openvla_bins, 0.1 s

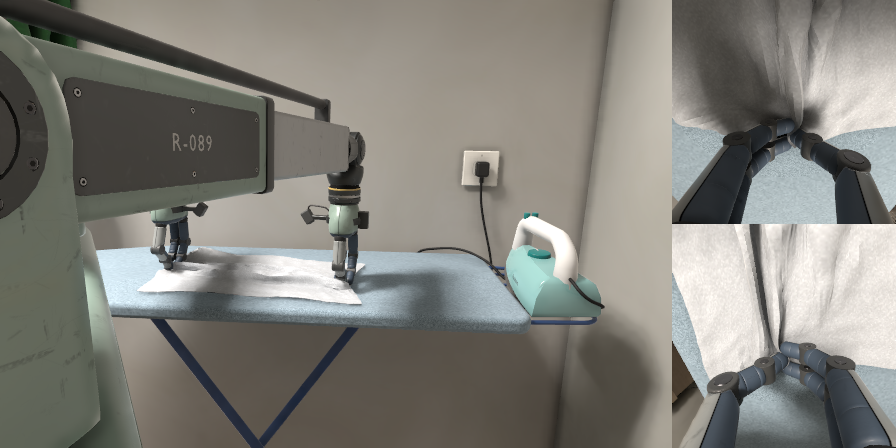R 13 104 855, -1 98 22, 23 -21 95, 0, tips 0 -4 141, 12 4 144, -12 5 144. L -344 80 943, -1 98 22, -23 21 -95, 0, tips 0 14 143, 12 3 144, -12 2 144. Camera 1182, 1 -98 -22

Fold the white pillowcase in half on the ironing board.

130 120 128 130 129 128 0 128 128 128 128 128 128 128 128 128 130 119 130 128 129 128 0 128 128 128 128 128 128 128 128 128
